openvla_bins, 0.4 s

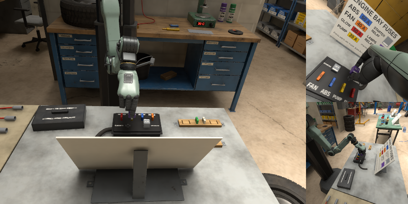R -86 37 906, -7 83 55, 5 56 -83, 11, tips 19 35 148, 21 76 150, 8 54 76, -13 51 68. Camera 665, 7 -83 -56

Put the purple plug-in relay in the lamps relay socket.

115 143 140 128 128 128 0 128 128 128 128 128 128 128 128 128 128 128 128
